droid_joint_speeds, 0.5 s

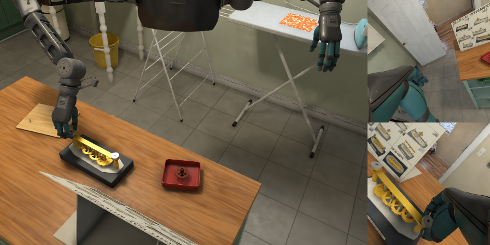R joints 99 74 -125 118 -141 53 -100, 501 -356 104, -1 0 -100, 97 -23 -1, 25, tips 15 27 125, 24 66 126, 6 67 125, -10 40 66. L joints 55 121 -44 127 103 -55 16, 381 467 377, 0 0 -100, -100 0 0, 96, tips 15 12 123, 21 -106 124, 4 -106 125, -13 -107 122. Torso joints 495. Base. Camera 1291 45 906, -73 0 -68, -3 100 3

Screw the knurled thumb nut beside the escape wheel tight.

[-0.09, -0.04, 0.09, 0.02, -0.08, 0.18, 0.25, 0.96, 0.002, 0.025, -0.008, -0.002, -0.011, -0.003, 0.000, -0.009, -0.004, 0.000, 0.000, -0.006, 0.00, 0.00, 0.00, 0.00, 0.00, 0.00, 0.00, 0.00, 0.000, 0.000, 0.000, 0.000, 0.000, 0.000, 0.000, 0.000, 0.000, 0.000, 0.000, 0.000, 0.001, 0.000, 0.000, 0.000]
